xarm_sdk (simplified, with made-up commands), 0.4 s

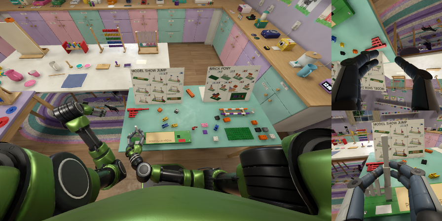R 357 162 916, 99 -6 -16, -6 -100 3, 9, tips 0 -14 144, 12 13 146, -12 13 146. L 479 392 984, 41 -25 -88, 47 88 -4, 35, tips 0 27 146, 12 -26 147, -12 -26 147. Base. Head -2 58. Camera 101 -2 1574, 53 -2 -85, -4 -100 0
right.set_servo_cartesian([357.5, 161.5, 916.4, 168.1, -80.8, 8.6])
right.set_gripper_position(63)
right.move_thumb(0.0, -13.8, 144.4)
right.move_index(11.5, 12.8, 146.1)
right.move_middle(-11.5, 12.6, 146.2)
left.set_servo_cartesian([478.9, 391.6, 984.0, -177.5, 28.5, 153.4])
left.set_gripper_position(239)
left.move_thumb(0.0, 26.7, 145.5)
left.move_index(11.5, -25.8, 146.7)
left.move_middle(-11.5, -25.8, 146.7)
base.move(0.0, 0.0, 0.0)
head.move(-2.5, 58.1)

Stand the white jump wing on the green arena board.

right.set_servo_cartesian([356.7, 161.1, 910.0, 164.8, -81.0, 12.2])
right.set_gripper_position(0)
right.move_thumb(0.0, -2.4, 140.2)
right.move_index(11.5, 1.7, 142.0)
right.move_middle(-11.5, 1.5, 141.2)
left.set_servo_cartesian([478.7, 391.9, 984.0, -177.6, 28.5, 153.3])
left.set_gripper_position(241)
left.move_thumb(0.0, 27.2, 145.9)
left.move_index(11.5, -26.1, 146.8)
left.move_middle(-11.5, -26.1, 146.8)
base.move(-0.1, -0.2, 0.0)
head.move(-2.6, 58.1)
